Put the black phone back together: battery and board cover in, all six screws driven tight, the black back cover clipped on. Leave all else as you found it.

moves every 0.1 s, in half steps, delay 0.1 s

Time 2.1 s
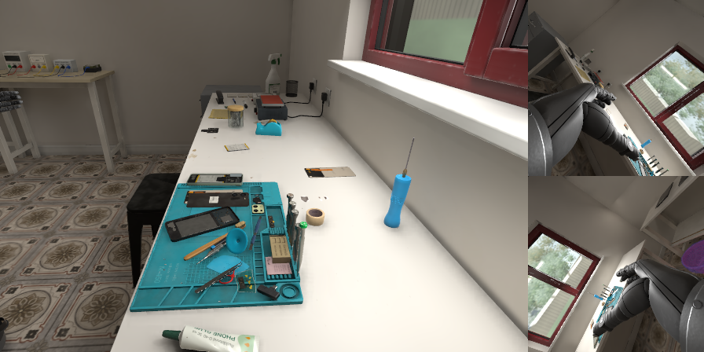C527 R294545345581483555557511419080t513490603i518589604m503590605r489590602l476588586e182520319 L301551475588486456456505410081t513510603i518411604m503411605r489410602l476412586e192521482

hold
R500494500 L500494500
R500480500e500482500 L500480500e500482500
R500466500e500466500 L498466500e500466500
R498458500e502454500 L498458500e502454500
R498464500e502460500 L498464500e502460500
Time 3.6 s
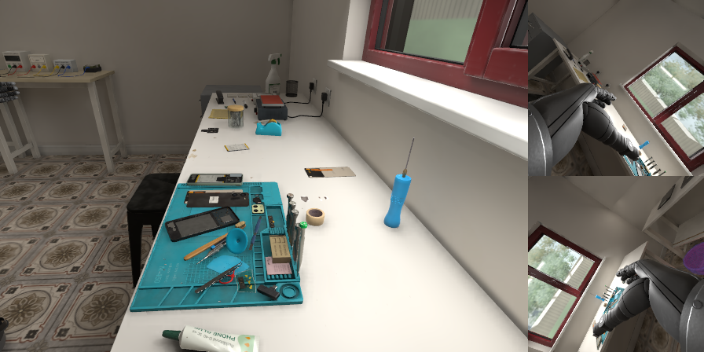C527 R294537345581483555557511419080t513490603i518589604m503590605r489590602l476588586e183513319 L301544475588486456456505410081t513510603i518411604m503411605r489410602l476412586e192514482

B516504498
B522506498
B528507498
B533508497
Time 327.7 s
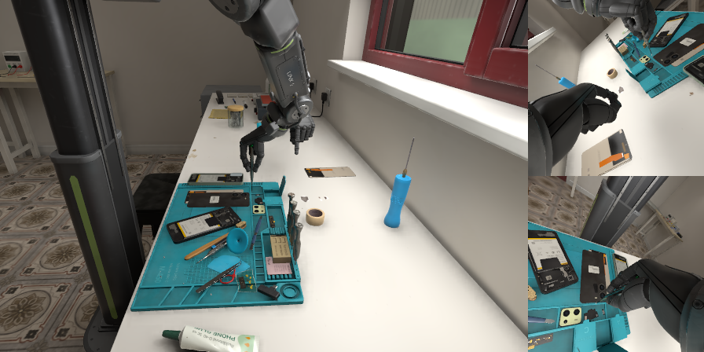C527 R490580420501600495409502542003t512532604i520547606m505548605r492534552l482534547e490482370 L525581466494600500481499598000t528435579i524411604m505467554r492468549l482469546e484485522

R431516447498424502500 L473502425
R442524456500432502500e494518509 L471500414e505510456
R456526469500446500500e492522511 L468502410
R469522479500460500500 L468500408
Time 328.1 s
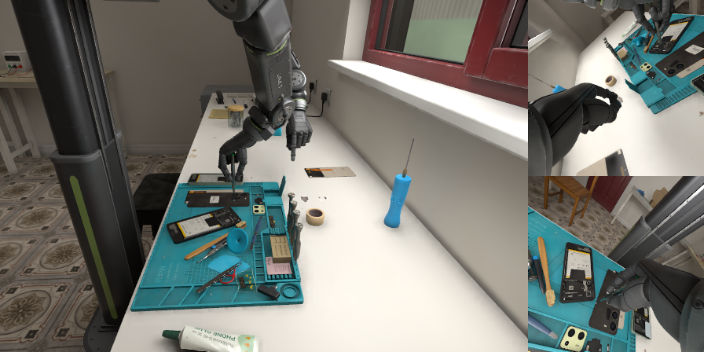C527 R481583413502600496400502504003t512532604i520547606m505548605r492534552l482534547e489483370 L521582453494600500481499598000t528435579i524411604m505467554r492468549l482469546e485486515

R481514489498476500500 L469500414
R491506494 L474500423e500510451
L479500440e498512461
L485500457e496510471
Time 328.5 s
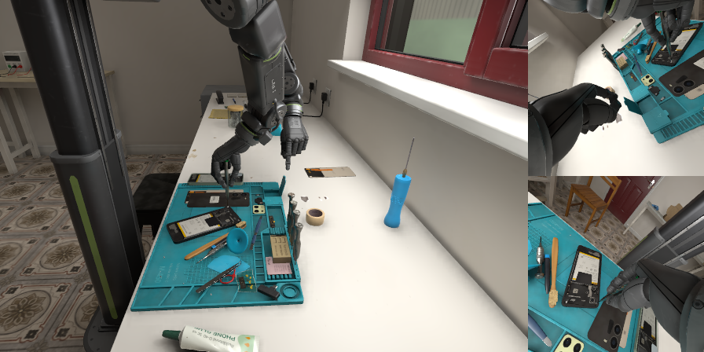C527 R478585411502600495400502494003t512532604i520547606m505548605r492534552l482534547e489485372 L516582440494600500481499598000t528435579i524411604m505467554r492468549l482469546e485487507

L490500476e499506482
Le498504489
hold
hold
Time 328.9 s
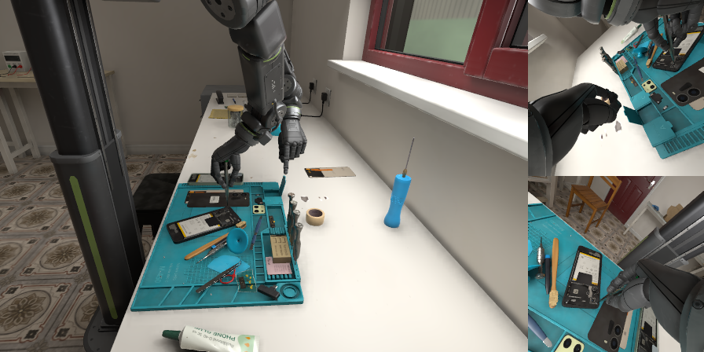C527 R478585411502600495400502494003t512532604i520547606m505548605r492534552l482534547e489485372 L515582437494600500481499598000t528435579i524411604m505467554r492468549l482469546e485488505

hold
hold
hold
R497500504
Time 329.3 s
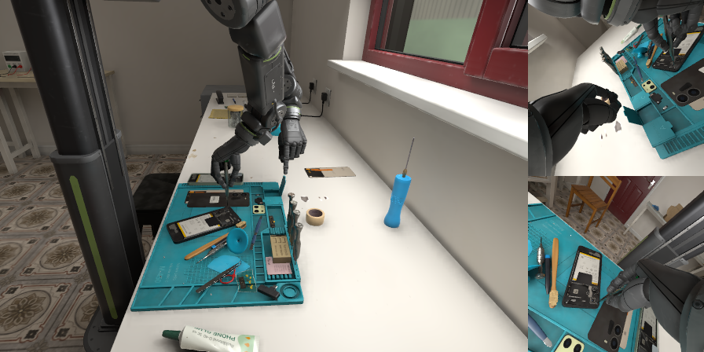C527 R478585411502600495400502494003t512532604i520547606m505548605r492534552l482534547e489485372 L515582437494600500481499598000t528435579i524411604m505467554r492468549l482469546e485488505

hold
R497502506
hold
R499502504
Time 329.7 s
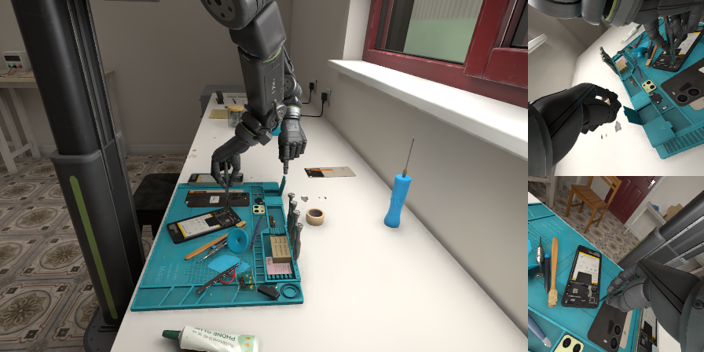C527 R478585411502600495400502494003t512532604i520547606m505548605r492534552l482534547e489485372 L515582437494600500481499598000t528435579i524411604m505467554r492468549l482469546e485488505

hold
R498502502
R498500502
hold
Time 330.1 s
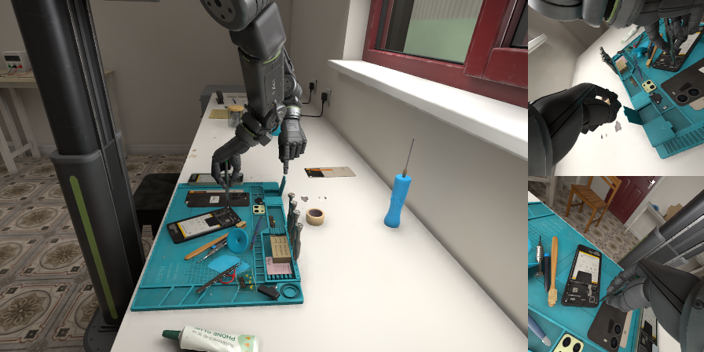C527 R478585412502600495400502494003t512532604i520547606m505548605r492534552l482534547e489485372 L515582437494600500481499598000t528435579i524411604m505467554r492468549l482469546e485488505

hold
hold
hold
hold
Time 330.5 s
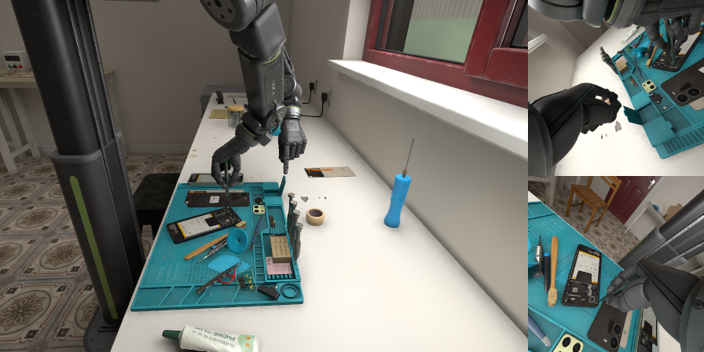C527 R479585412502600495400502494003t512532604i520547606m505548605r492534552l482534547e489485373 L515582437494600500481499598000t528435579i524411604m505467554r492468549l482469546e485488505

hold
hold
R498500502
hold
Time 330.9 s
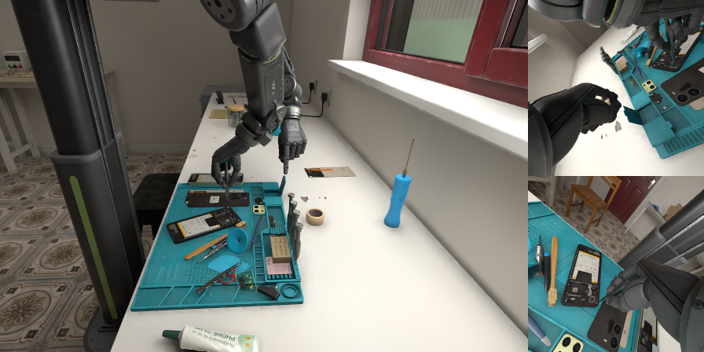C527 R479585412502600495400502494003t512532604i520547606m505548605r492534552l482534547e489485373 L515582437494600500481499598000t528435579i524411604m505467554r492468549l482469546e485488505

R498502502
hold
hold
hold
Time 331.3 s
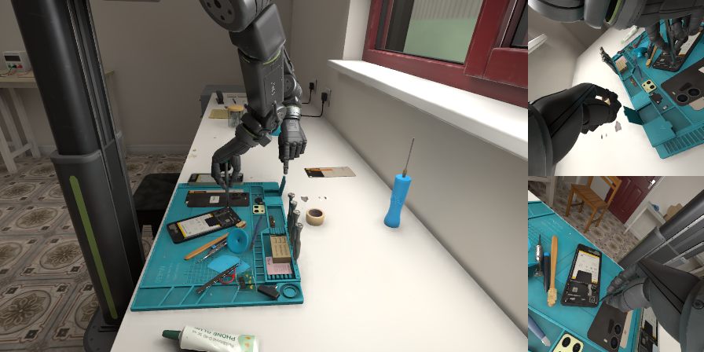C527 R478586412502600495400502494003t512532604i520547606m505548605r492534552l482534547e489486373 L515582437494600500481499598000t528435579i524411604m505467554r492468549l482469546e485488505

R498500500
hold
hold
hold
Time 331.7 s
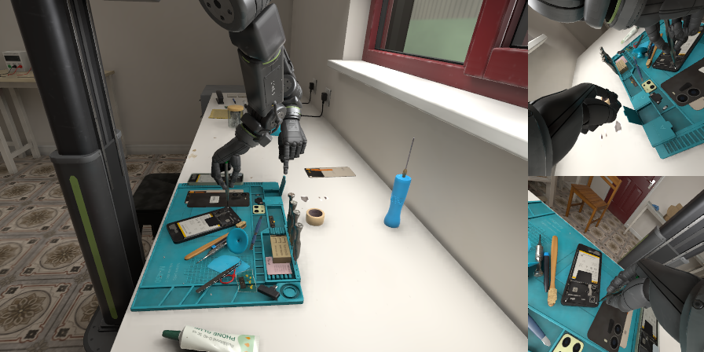C527 R478586412502600495400502494003t512532604i520547606m505548605r492534552l482534547e489486373 L515582437494600500481499598000t528435579i524411604m505467554r492468549l482469546e485488505

hold
hold
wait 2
R498498502
R500496502
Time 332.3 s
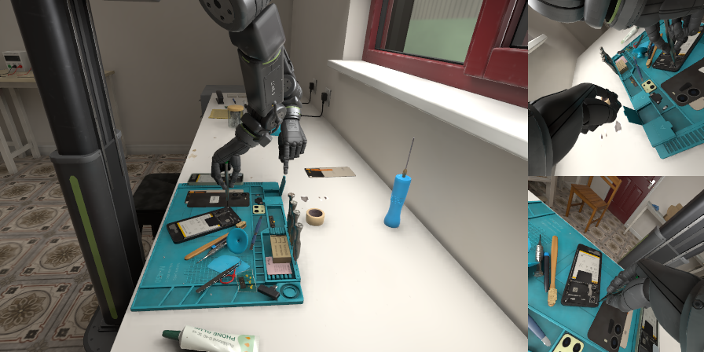C527 R478586412502600495400502494003t512532604i520547606m505548605r492534552l482534547e489486373 L515582437494600500481499598000t528435579i524411604m505467554r492468549l482469546e485488505

hold
R500498500
hold
R498500500
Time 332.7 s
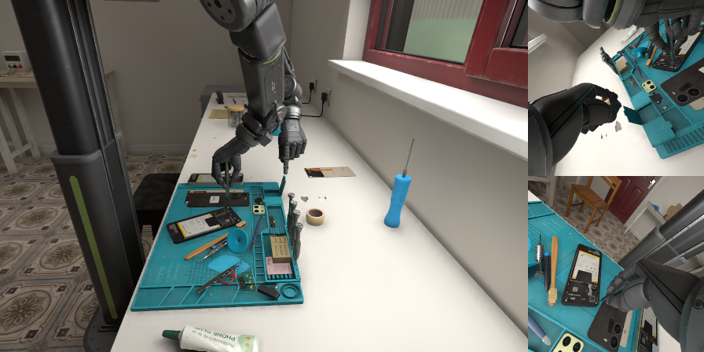C527 R479586412502600495400502494003t512532604i520547606m505548605r492534552l482534547e489486373 L515582437494600500481499598000t528435579i524411604m505467554r492468549l482469546e485488505

hold
R498500502
R498500502
hold
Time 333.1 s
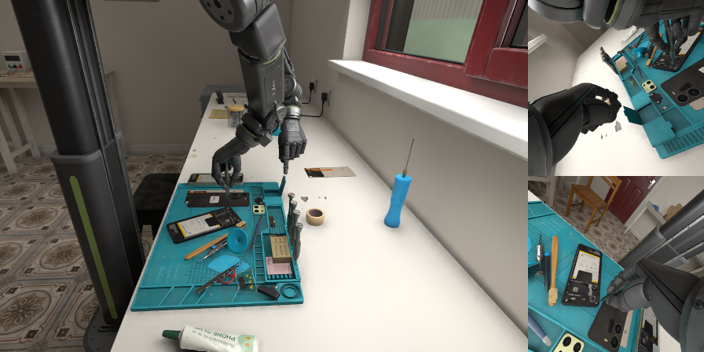C527 R479586412502600495400502494003t512532604i520547606m505548605r492534552l482534547e489486373 L515582437494600500481499598000t528435579i524411604m505467554r492468549l482469546e485488505

hold
R498500500
hold
hold
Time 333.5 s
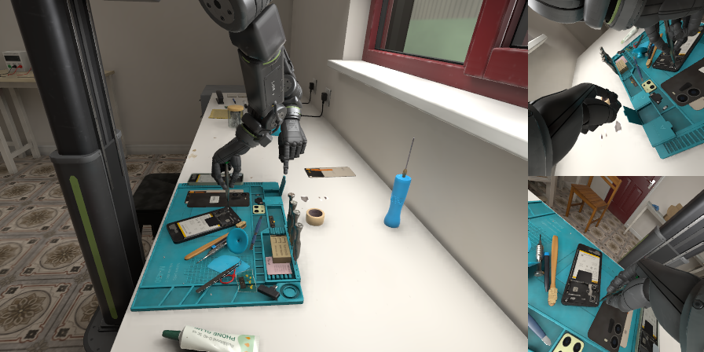C527 R479586412502600495400502494003t512532604i520547606m505548605r492534552l482534547e489486373 L515582437494600500481499598000t528435579i524411604m505467554r492468549l482469546e485488505

hold
hold
hold
R498500502
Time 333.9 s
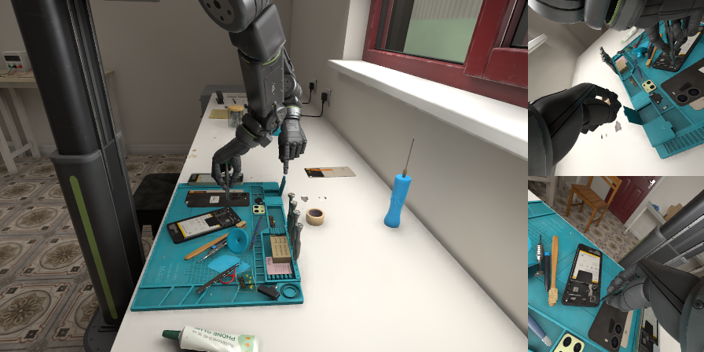C527 R479586412502600495400502494003t512532604i520547606m505548605r492534552l482534547e489486373 L515582437494600500481499598000t528435579i524411604m505467554r492468549l482469546e485488505

hold
hold
R498500502
hold
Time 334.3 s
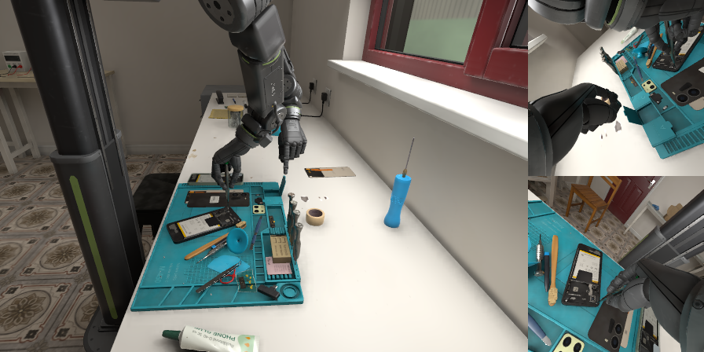C527 R479586412502600495400502494003t512532604i520547606m505548605r492534552l482534547e489486373 L515582437494600500481499598000t528435579i524411604m505467554r492468549l482469546e485488505

hold
hold
R498500500
hold
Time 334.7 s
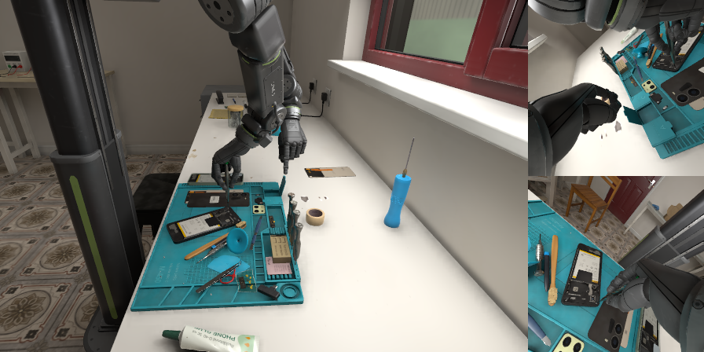C527 R479586412502600495400502494003t512532604i520547606m505548605r492534552l482534547e489486373 L515582437494600500481499598000t528435579i524411604m505467554r492468549l482469546e485488505

hold
hold
hold
hold
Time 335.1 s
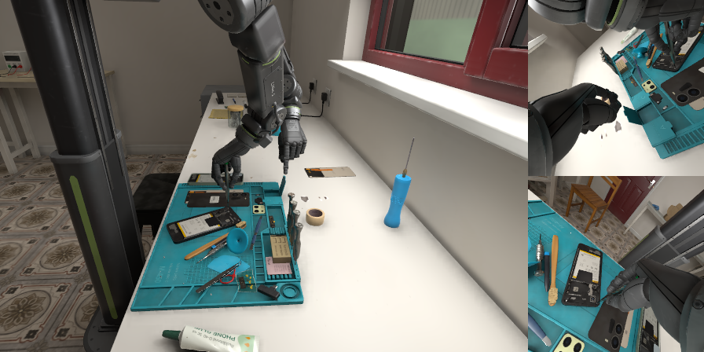C527 R479586412502600495400502494003t512532604i520547606m505548605r492534552l482534547e489486373 L515582437494600500481499598000t528435579i524411604m505467554r492468549l482469546e485488505

hold
hold
hold
hold
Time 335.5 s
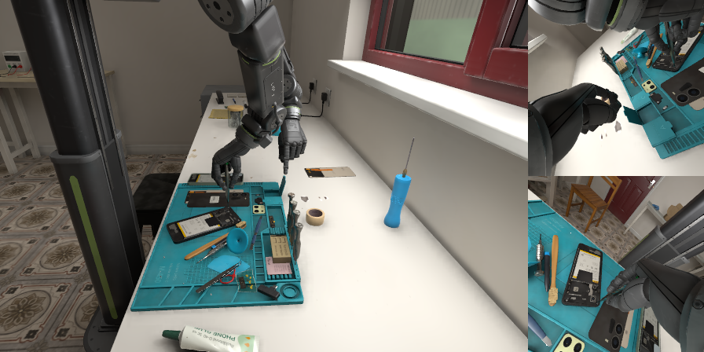C527 R479587412502600495400502494003t512532604i520547606m505548605r492534552l482534547e489486373 L515582437494600500481499598000t528435579i524411604m505467554r492468549l482469546e485488505

hold
hold
hold
R500498502
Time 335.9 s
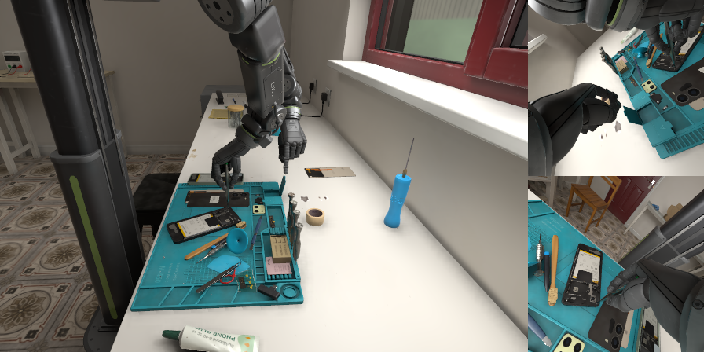C527 R479587412502600495400502494003t512532604i520547606m505548605r492534552l482534547e489486373 L515582437494600500481499598000t528435579i524411604m505467554r492468549l482469546e485488505

hold
R500496502
R498496502
R498494502
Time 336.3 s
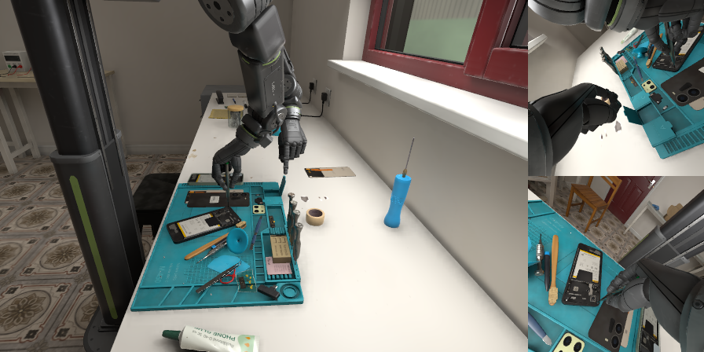C527 R479586412502600495400502494003t512532604i520547606m505548605r492534552l482534547e489486373 L515582437494600500481499598000t528435579i524411604m505467554r492468549l482469546e485488505

R498494502
R498492500
R498492500
hold
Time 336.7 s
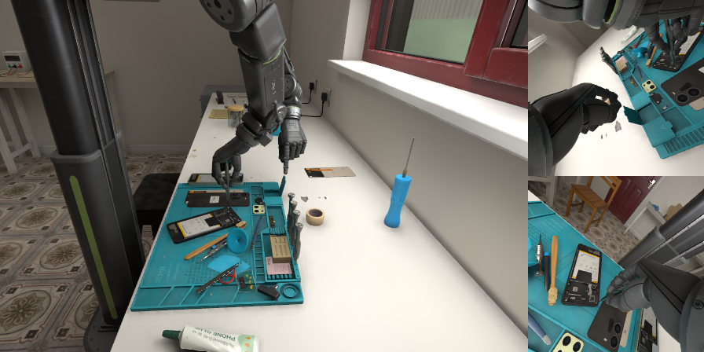C527 R479585412502600495400502494003t512532604i520547606m505548605r492534552l482534547e489485372 L515582437494600500481499598000t528435579i524411604m505467554r492468549l482469546e485488505

R498498500
hold
R498502502
hold
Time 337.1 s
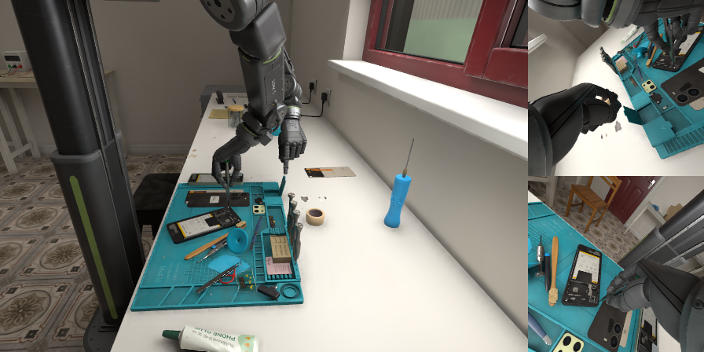C527 R479585412502600495400502494003t512532604i520547606m505548605r492534552l482534547e489485372 L515582437494600500481499598000t528435579i524411604m505467554r492468549l482469546e485488505

R498500502
hold
hold
hold
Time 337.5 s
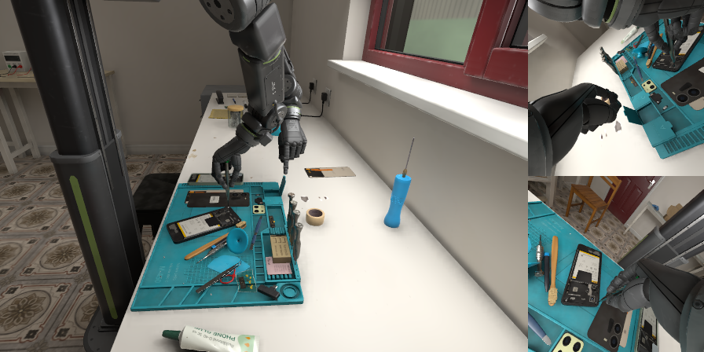C527 R479585412502600495400502494003t512532604i520547606m505548605r492534552l482534547e489486373 L515582437494600500481499598000t528435579i524411604m505467554r492468549l482469546e485488505

hold
hold
hold
R496500499
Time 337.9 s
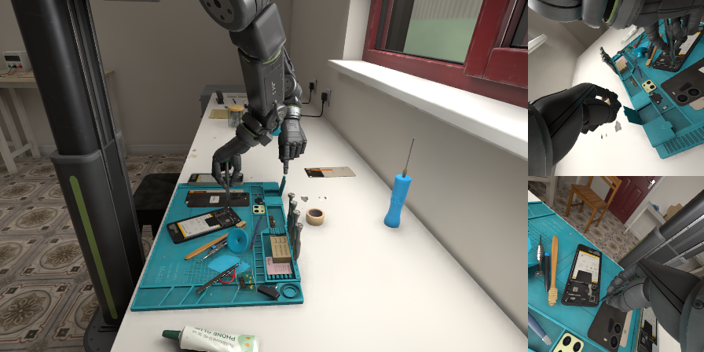C527 R479585412502600495400502494003t512532604i520547606m505548605r492534552l482534547e489485372 L515582437494600500481499598000t528435579i524411604m505467554r492468549l482469546e485488505

hold
hold
R498502502
hold
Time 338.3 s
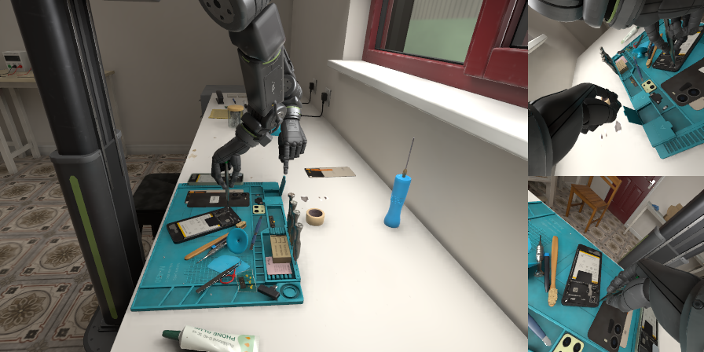C527 R479586412502600495400502494003t512532604i520547606m505548605r492534552l482534547e489486372 L515582437494600500481499598000t528435579i524411604m505467554r492468549l482469546e485488505

hold
hold
hold
hold
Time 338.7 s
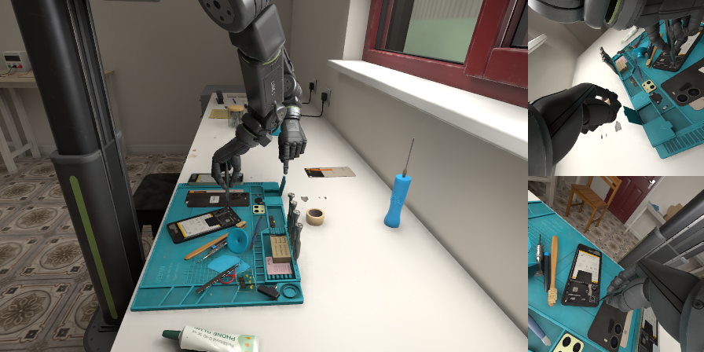C527 R479586412502600495400502494003t512532604i520547606m505548605r492534552l482534547e489486373 L515582437494600500481499598000t528435579i524411604m505467554r492468549l482469546e485488505

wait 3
R498498500
R498496500
hold
R500496502
hold
